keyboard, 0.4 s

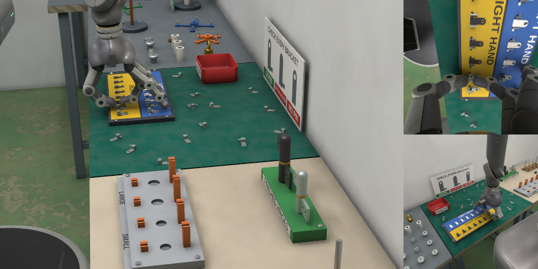R -216 644 1509, 4 100 0, 99 -4 14, 8, tips 0 -17 158, 30 111 167, 0 14 160, -30 110 167. Camera 1446, -1 43 90, 100 2 0

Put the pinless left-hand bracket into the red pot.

> r9 s1 index 0 10 -8 middle 0 1 0 ring 0 11 -9
